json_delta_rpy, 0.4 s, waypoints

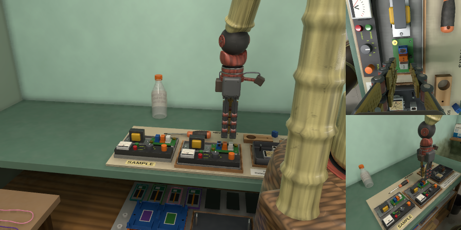R 533 42 977, 0 0 -100, 92 -39 0, 26. Base. Camera -277 392 1375, 91 -19 -37, -21 -98 -1

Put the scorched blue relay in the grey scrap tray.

{"arm": {"position": {"x": 12.4, "y": 26.8, "z": 5.5}, "rotation": {"roll": 0.2, "pitch": -0.1, "yaw": 0.5}}, "base": {"forward": 0.1, "left": 0.0, "turn_left": 0.0}}
